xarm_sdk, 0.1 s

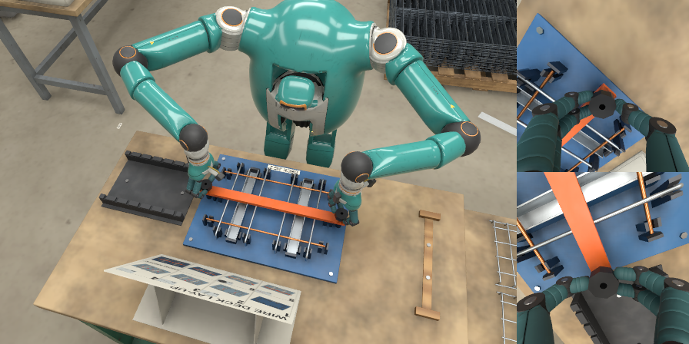R 443 -210 64, 0 -1 -100, 95 -31 0, 29, tips 0 -24 129, 12 22 130, -12 22 130. L 445 203 78, 0 -1 -100, 76 65 -1, 28, tips 0 24 145, 12 -22 146, -12 -21 145. Base. Camera 1001 147 1045, -54 -18 -82, -26 96 -4
right.set_servo_cartesian([443.2, -210.5, 64.1, 179.8, 0.2, 71.6])
right.set_gripper_position(193)
right.move_thumb(0.0, -23.9, 129.5)
right.move_index(11.5, 21.7, 130.0)
right.move_middle(-11.5, 22.1, 130.3)
left.set_servo_cartesian([445.2, 203.3, 78.0, -179.6, 0.2, 130.2])
left.set_gripper_position(186)
left.move_thumb(0.0, 23.5, 144.9)
left.move_index(11.5, -21.7, 145.5)
left.move_middle(-11.5, -20.7, 145.5)
base.move(0.0, 0.0, 0.0)

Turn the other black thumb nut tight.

right.set_servo_cartesian([443.0, -210.8, 64.2, 179.8, 0.2, 43.1])
right.set_gripper_position(95)
right.move_thumb(0.0, -18.9, 127.5)
right.move_index(11.5, 19.7, 129.0)
right.move_middle(-11.5, 19.1, 129.4)
left.set_servo_cartesian([444.2, 201.3, 79.0, -179.6, 0.2, 101.2])
left.set_gripper_position(85)
left.move_thumb(0.0, 3.7, 137.8)
left.move_index(11.5, -9.1, 141.6)
left.move_middle(-11.5, -8.3, 141.6)
